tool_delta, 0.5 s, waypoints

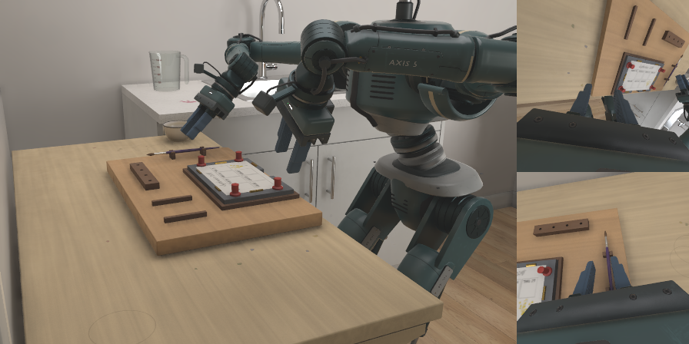R -170 330 1319, -64 71 -29, -48 -7 87, 30. L 50 258 871, -19 88 43, -36 -47 81, 40. Base. Camera 427, 0 31 95, 100 0 0

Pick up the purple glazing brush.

R500509506500507512500 L501500501500500500500 B499500500
